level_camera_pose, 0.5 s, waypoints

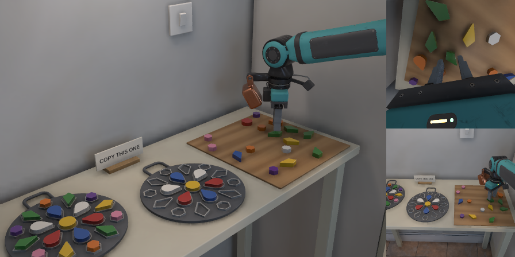R 243 552 1214, 0 100 0, -12 0 -99, 34. Camera 597, -1 42 91, 100 2 0
R561638553500600500488500401034

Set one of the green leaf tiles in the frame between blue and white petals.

R561643553
